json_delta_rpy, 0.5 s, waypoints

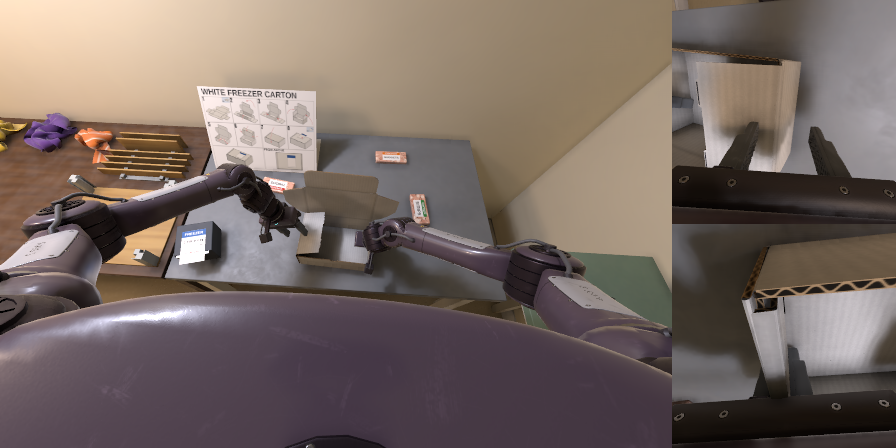R 471 -81 18, 34 -2 -94, 3 100 -1, 9. L 451 168 95, -1 -35 -94, 3 94 -35, 55. Base. Camera 116 7 838, 45 4 -89, 9 -100 0

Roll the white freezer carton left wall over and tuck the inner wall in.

{"right": {"position": {"x": 1.8, "y": -2.0, "z": -3.9}, "rotation": {"roll": -0.6, "pitch": -2.0, "yaw": -0.2}, "grip": 0.00}, "left": {"position": {"x": 12.7, "y": -31.2, "z": -24.4}, "rotation": {"roll": 14.1, "pitch": -13.3, "yaw": -0.1}, "grip": 0.38}, "base": {"forward": 0.1, "left": 0.4, "turn_left": 0.0}}
